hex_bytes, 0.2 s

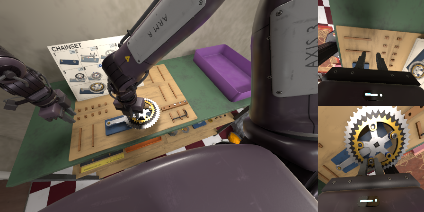R -115 440 245, 0 100 0, 99 0 -16, 19. L -387 419 226, 0 100 0, -33 0 94, 30. Base. Camera 1389, 0 83 56, 100 0 0

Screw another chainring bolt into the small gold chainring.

8008017FA807801525EB9800800800800800800B9D800800800
